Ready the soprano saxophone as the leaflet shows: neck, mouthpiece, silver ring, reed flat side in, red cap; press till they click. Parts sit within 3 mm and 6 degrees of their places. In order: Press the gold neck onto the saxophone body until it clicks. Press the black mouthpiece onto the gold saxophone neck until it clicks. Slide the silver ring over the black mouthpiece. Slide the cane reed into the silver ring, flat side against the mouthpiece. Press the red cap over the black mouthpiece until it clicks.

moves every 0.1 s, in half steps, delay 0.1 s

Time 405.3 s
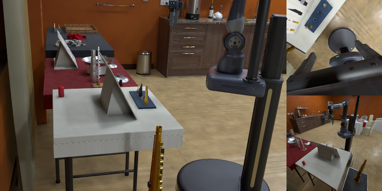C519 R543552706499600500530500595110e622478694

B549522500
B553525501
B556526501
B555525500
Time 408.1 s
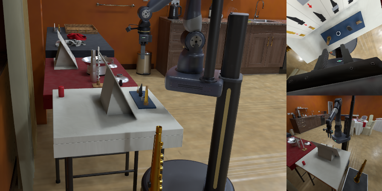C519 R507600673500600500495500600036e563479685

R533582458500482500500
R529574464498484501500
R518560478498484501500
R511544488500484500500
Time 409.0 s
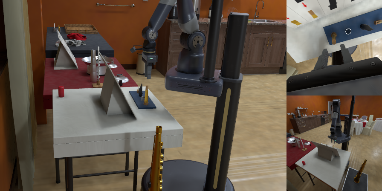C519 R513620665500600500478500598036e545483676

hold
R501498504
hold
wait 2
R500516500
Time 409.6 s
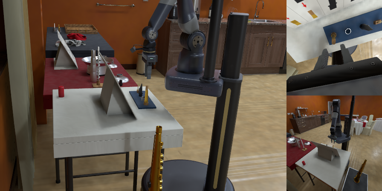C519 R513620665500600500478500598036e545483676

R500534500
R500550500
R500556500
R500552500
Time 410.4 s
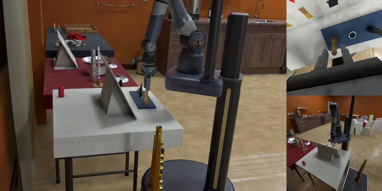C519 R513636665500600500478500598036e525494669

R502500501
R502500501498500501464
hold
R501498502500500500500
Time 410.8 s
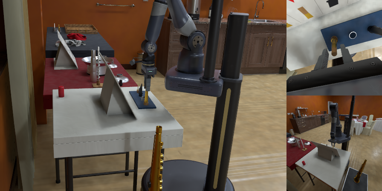C519 R513637665500600500478500598026e524494669

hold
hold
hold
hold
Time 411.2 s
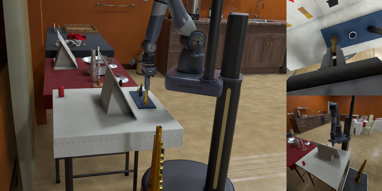C519 R513636665500600500478500598012e525494669

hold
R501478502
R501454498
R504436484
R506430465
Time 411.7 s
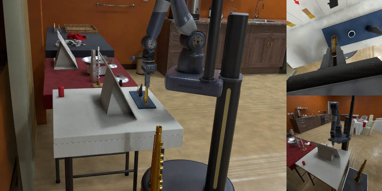C519 R513628663500600500478500598014e535488672

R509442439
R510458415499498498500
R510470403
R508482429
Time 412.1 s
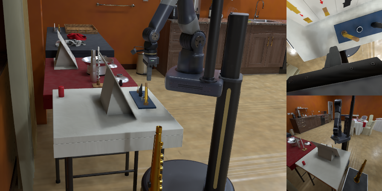C519 R515617644500600500477500597000e547484668

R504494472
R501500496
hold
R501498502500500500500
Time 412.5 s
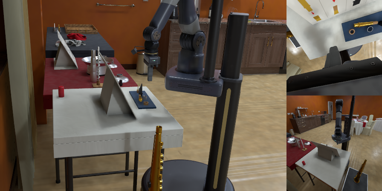C519 R516617642501600500477500597000e547484667

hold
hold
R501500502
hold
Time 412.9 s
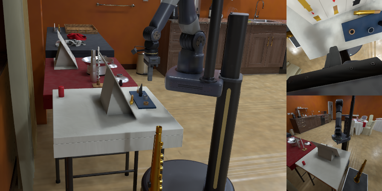C519 R516617642501600500477500597000e547484667

hold
hold
R497504511501516496521
R492508521502530493500
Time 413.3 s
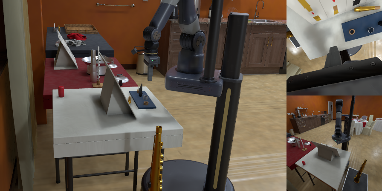C519 R515617643503600500485500599002e547484667

R484512530501536491500
R481516535501538491500
R478518538501536491500
R479518540501536489500
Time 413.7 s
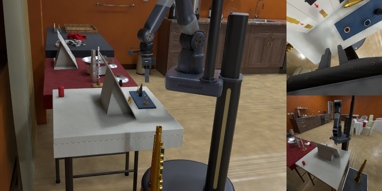C519 R511621651510600500512499599021e539487668

R477518542499536490500
R477518541500536492500
R477518541500536492500
R478518538498536492500
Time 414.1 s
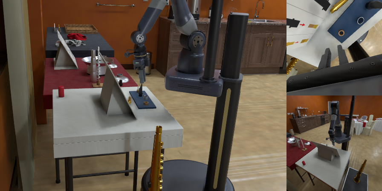C519 R505625660517598495539498592021e530490672

R476516539498536492500
R476518539497536490500
R476518539496536493500
R478518538496536493500
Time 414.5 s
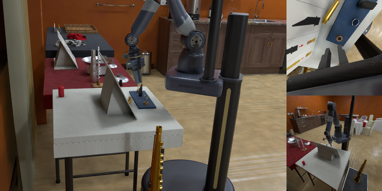C519 R501629667520597488560498580021e522494679

R476518539496536493500
R476520537494536494500
R477522534494536494500
R479526534494536494500
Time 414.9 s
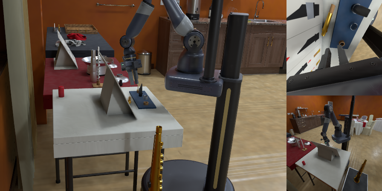C519 R495634676521595477582496558021e515499687

R478530532494536494500
R480532529493536496500
R482536524493536496500
R487540519493536496500
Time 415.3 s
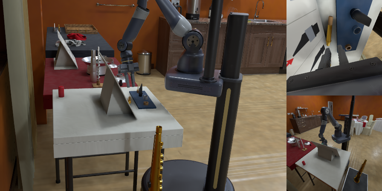C519 R491641681517593467593496537021e507507696

R493538511491536497500
R497532505491536499500
R498522501491536499500
R499514498493534498500
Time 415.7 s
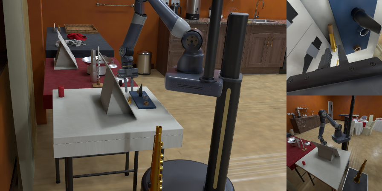C519 R489649682508589456600495507021e503513703

R499506498496522499500
hold
hold
hold
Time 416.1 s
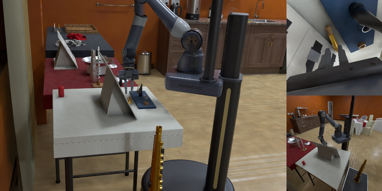C519 R489649682505589454600495501021e502514705

hold
R502498499
R504498499
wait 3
R504512505
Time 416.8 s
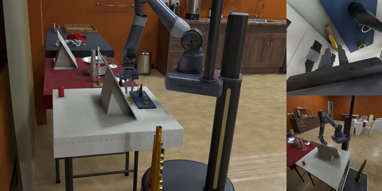C519 R489649682505589455600495501021e502514704

R507526508
R506530506
R505528503
R502526501
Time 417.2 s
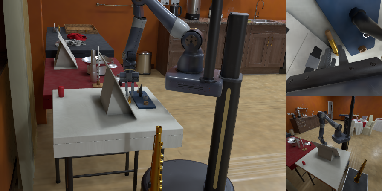C519 R490655683505589454600494501021e499520707

R502522499
R504518499
R502512499
R502506501
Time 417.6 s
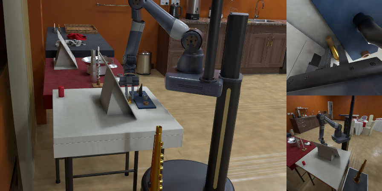C519 R490659683505589454600494501021e497523707

hold
R501502502500500500479
hold
hold
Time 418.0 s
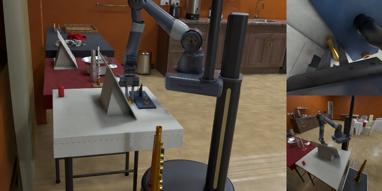C519 R490659683505589454600495501016e497523707

R504502501
hold
hold
R504492501
R502478501504500499500
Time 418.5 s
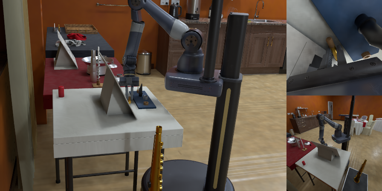C519 R490658683505589455600495501015e497523707

R501464502515496502500
R502456506528492502500
R502446501534490502500
R506438494536488502500
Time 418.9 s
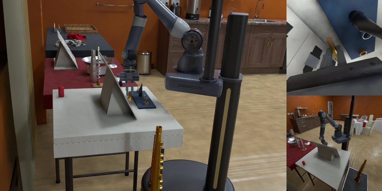C519 R490648683506596474600495506015e504511698

R517438474537488503500
R528446454535490504500
R534462441535490504500
R537478436535490506500
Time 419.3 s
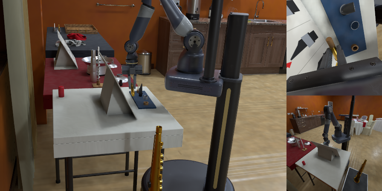C519 R495638674504600498599496512015e516499679

R538488432535490506500
R539492430533492507500
R540492431534492508500
R539492430534490508500
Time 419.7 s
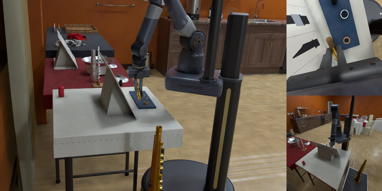C519 R503636659498597524598497519015e524498657

R537492428534490508500
R537492430534490508500
R539492430535490510500
R537494430533490511500
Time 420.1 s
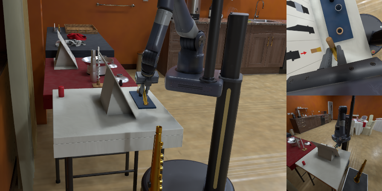C519 R512635642489587548597498526015e535504636

R535498431533490511500
R533502436533490511500
R526512448533490511500
R519520461533490511500
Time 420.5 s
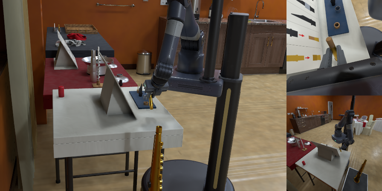C519 R519636627476568569594499534015e544516619

R511524476531490513500
R503524491531490513500
R498518499532490515500
R497510503529490514500
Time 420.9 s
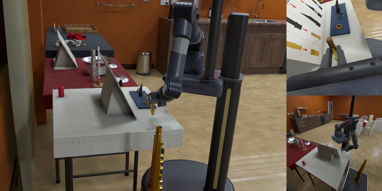C519 R520640624466549580592500540015e549533607

R499504502517494509500
hold
hold
hold
